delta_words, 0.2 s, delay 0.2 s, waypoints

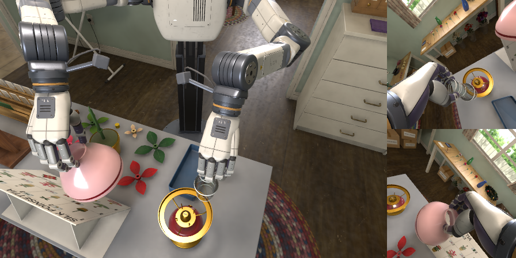R -250 414 283, 3 100 0, -1 0 -100, 48, tips 15 16 124, 21 77 125, 5 82 125, -12 75 121, -28 77 109. L 42 462 281, 0 100 1, 27 -1 96, 33, tips 15 -24 124, 21 -71 126, 4 -72 126, -12 -65 122, -28 -66 109. Base. Camera 829, 1 77 64, 100 -1 0

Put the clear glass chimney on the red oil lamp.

R left 1 up 2 away 1 close 15t500518497i499493499m500491498r501498500l500500500 L left 55 down 30 near 35 tipaway 0 close 15t502478494i499515496m500508498r500500500l500500500 B500500500
